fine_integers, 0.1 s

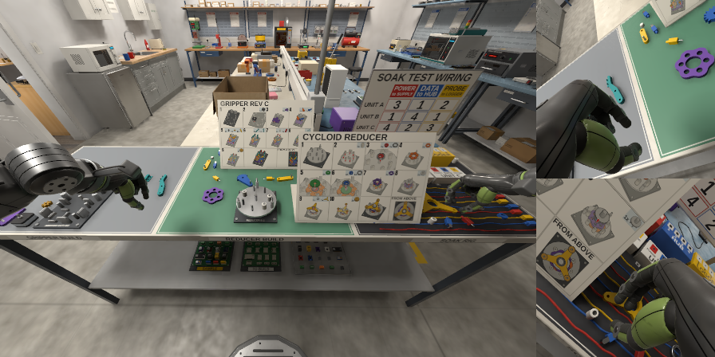R 454 -567 990, -1 0 -100, 98 21 -1, 19, tips 15 30 125, 24 64 126, 7 64 126, -10 40 66, -21 39 60. L 433 344 1032, 1 0 -100, -99 -13 -1, 12, tips 15 -28 125, 15 -66 126, 6 -44 74, -10 -40 66, -21 -39 60. Base. Head 0 41. Camera 105 -1 1400, 75 0 -66, 0 -100 0
45439,-56656,98959,-19757,-24368,92,1914,1518,2968,12466,2417,6391,12564,683,6373,12559,-979,4046,6605,-2140,3876,5974,43273,34385,103180,-23623,20634,-103,1154,1517,-2817,12458,1498,-6563,12585,611,-4380,7389,-977,-4022,6584,-2146,-3889,5950,0,0,0,11,7213

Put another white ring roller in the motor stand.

45441,-56742,95081,-19775,-24404,122,1925,1524,2925,12484,2423,6411,12572,682,6424,12566,-981,4054,6614,-2098,3925,5938,43279,34391,103180,-23623,20632,-94,1129,1506,-2793,12457,1481,-6537,12578,592,-4417,7336,-981,-4017,6592,-2125,-3906,5932,24,-17,1,28,7201
